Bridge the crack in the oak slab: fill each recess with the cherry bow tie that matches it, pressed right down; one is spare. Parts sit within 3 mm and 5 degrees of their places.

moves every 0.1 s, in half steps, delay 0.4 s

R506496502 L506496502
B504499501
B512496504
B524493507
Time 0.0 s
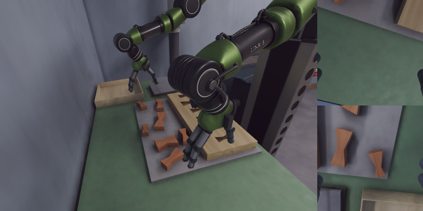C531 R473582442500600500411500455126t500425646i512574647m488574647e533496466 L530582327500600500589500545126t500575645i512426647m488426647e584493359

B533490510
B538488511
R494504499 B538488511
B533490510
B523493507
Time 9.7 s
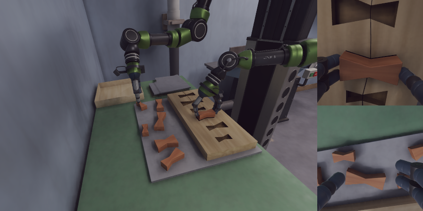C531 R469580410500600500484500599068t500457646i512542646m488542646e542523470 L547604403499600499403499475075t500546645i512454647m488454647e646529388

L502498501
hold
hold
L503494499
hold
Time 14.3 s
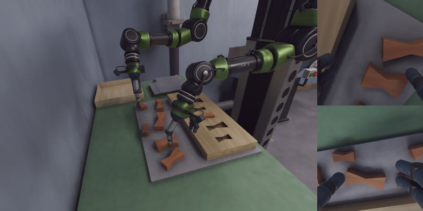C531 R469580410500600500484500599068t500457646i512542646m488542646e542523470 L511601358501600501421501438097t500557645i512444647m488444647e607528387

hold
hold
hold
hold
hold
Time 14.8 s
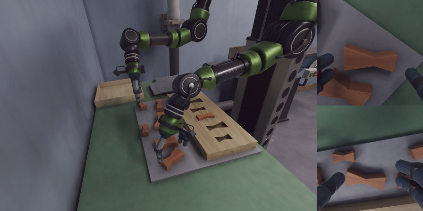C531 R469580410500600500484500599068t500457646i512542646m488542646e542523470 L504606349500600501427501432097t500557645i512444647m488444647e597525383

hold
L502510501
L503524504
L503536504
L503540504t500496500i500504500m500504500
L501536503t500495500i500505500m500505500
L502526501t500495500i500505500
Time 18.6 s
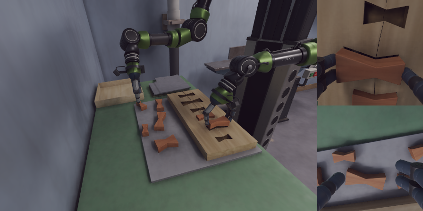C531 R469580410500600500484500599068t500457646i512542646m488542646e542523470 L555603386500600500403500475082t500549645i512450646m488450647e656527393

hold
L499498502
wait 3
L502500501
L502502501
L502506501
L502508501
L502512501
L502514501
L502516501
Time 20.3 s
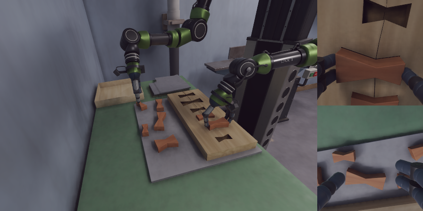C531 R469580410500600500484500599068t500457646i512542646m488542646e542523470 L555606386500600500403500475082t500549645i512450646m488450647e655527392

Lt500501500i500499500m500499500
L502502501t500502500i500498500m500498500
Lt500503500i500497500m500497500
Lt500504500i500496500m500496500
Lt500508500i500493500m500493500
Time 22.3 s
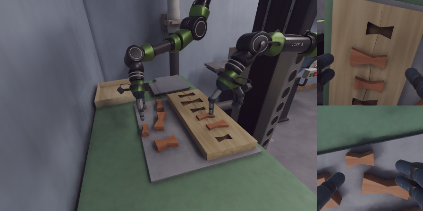C531 R474598395500600501486499599068t500457646i512542646m488542646e539520462 L558581375500600500408500461098t500558645i512443647m488443647e659526397

R502506501 L552500339498440499500
R502502501 L549500355496446498500
L541500386496456498500
L531500417496468498500
L520500448498480499500
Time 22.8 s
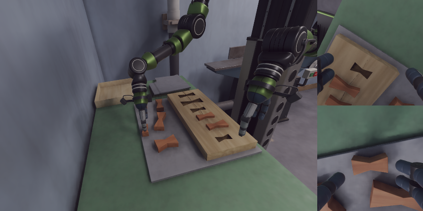C531 R475605392500600500487500599068t500457646i512542646m488542646e537518459 L568579343500600501432501427098t500558645i512443647m488443647e650528407

hold
hold
hold
hold
hold
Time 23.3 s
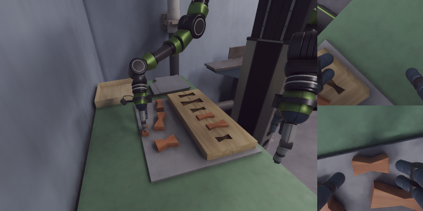C531 R475605392500600500487500599068t500457646i512542646m488542646e537518459 L574579327500600501448501415098t500558645i512443647m488443647e642529405

hold
hold
hold
R499498502
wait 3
R502510501
R502524501
R504536502
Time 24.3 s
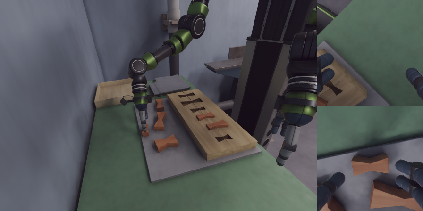C531 R475605392500600500487500599068t500457646i512542646m488542646e537517458 L574579326500600500449500414098t500558645i512443647m488443647e641529405

R502540501500502500500t500504500i500496500m500496500
R502536501t500505500i500495500m500495500
R501528503i500495500m500495500
Rt500505500i500495500m500495500
Rt500505500i500495500m500495500
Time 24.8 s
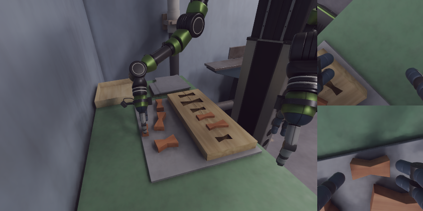C531 R475610392500600500487500599067t500457646i512542646m488542646e534516457 L574579327500600500449500414098t500558645i512443647m488443647e641529405

Rt500501500i500495500m500495500
Rt500504499i500498500m500498500
Rt500511498i500493499m500493499
Rt500518496i500488498m500488498
R502496501t500519496i500487498m500487498
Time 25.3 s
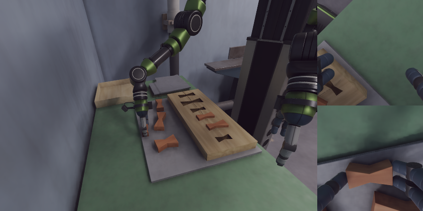C531 R475614392500600500488500599057t500462646i512536647m488536647e532514455 L574579326500600500449500414098t500558645i512443647m488443647e641529405

R502484501t500519496i500485497m500485497
R504464500500498500500
R517430497500490500500
R539406492500478500500
R574412480500458500500
R609438470500438500500
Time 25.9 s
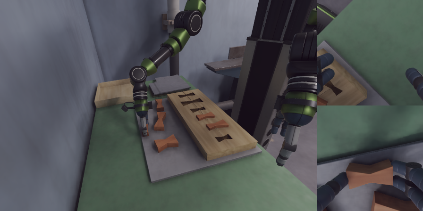C531 R475613392500600500488499599054t500464645i512536646m488536646e533515456 L574579326500600500449500414098t500558645i512443647m488443647e641529405

R633468462500422500500
R645486456500414500500
R649494456500410500500
R652498455501410498500
R652498455501410498500
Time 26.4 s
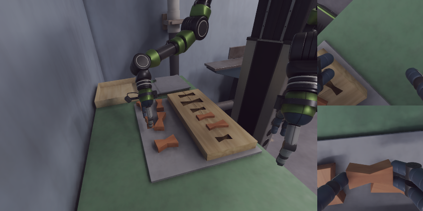C531 R486599389499600500466500594054t500464645i512536646m488536646e544521460 L574579327500600500449500414098t500558645i512443647m488443647e641529405

R652498455499410497500
R652500455499408497500
R652500455499408497500
R652498455501410498500
R649500456501412498500
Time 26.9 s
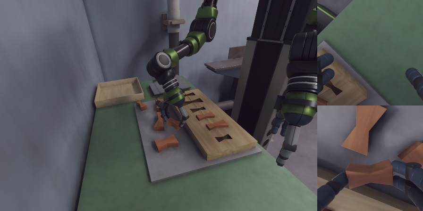C531 R514598380498600500420498560054t500464645i512536646m488536646e553523457 L574579326500600500449500414098t500558645i512443647m488443647e641529405

R636504461501420498500
R617512467500430500500
R584520478498450499500
R553528487498468499500
R527524495
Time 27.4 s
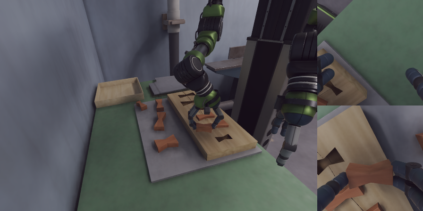C531 R543598371499600500400499504054t500464645i512536646m488536646e559521448 L574579326500600500449500414098t500558645i512443647m488443647e641529405

hold
hold
hold
L501498503
hold
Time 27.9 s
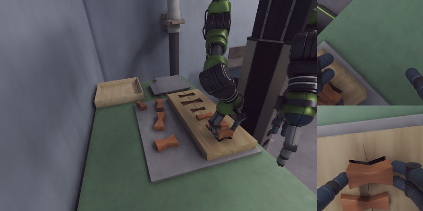C531 R556602367499600499403499476054t500464645i512536646m488536646e562518442 L574579326500600500449500414098t500558645i512443647m488443647e641529405

hold
hold
R500498504
hold
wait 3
R500500504
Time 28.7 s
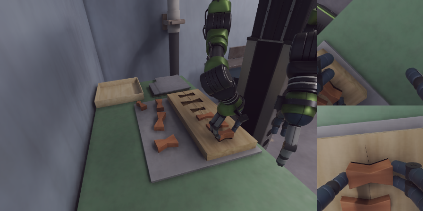C531 R556603367499600499403499475054t500464645i512536646m488536646e562518442 L574579326500600500449500414098t500558645i512443647m488443647e641529405

R500504504502500501500
R500508504
R500512504
R501514503
R501514503
R501514503
R501514503
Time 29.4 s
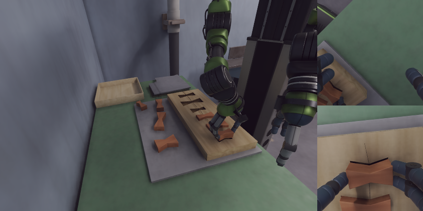C531 R556604368499600500403499475054t500464645i512536646m488536646e562518442 L574579326500600500449500414098t500558645i512443647m488443647e641529405

R501514503
R501514503
R501512503t500511499i500491499m500491499
R501506503t500502500i500498500m500498500
Rt500499500i500501500m500501500
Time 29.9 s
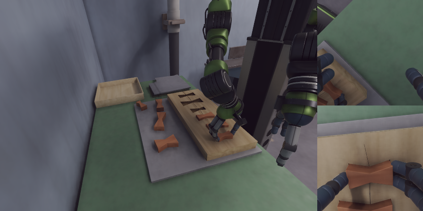C531 R556607368499600500403499475054t500464645i512536646m488536646e562517440 L574579326500600500449500414098t500558645i512443647m488443647e641529405

Rt500497500i500503500m500503500
Rt500496500i500504500m500504500
Rt500494500i500506500m500506500
Rt500493500i500507500m500507500
Rt500492500i500507500m500507500
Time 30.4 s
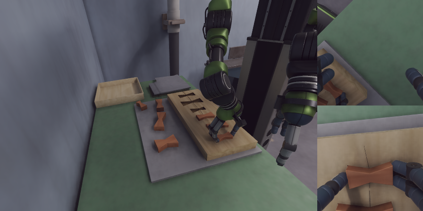C531 R556608367499600500403499475058t500462645i512537646m488537646e561516439 L574579326500600500449500414098t500558645i512443647m488443647e641529405

Ri500506500m500506500
R499496506500502500500t500495501
R499480506m500503501
R486464515500504500500i500500501m500500501
R456450532500508500500t500501500i500498500m500498500
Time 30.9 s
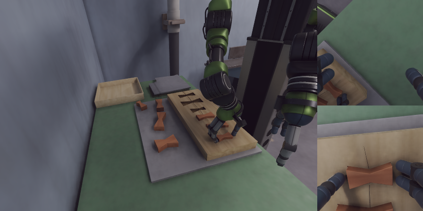C531 R556608367499600500403499475071t500456645i512544646m488543646e561516439 L574579326500600500449500414098t500558645i512443647m488443647e641529405

R420450557500512500500t500507500i500493500m500493500
R387464579500518500500t500512500i500488500m500488500
R366480591500520500500t500512500i500488500m500488500
R356492598500522500500t500512500i500488500m500488500
R351496600500524500500t500512500i500488500m500488500
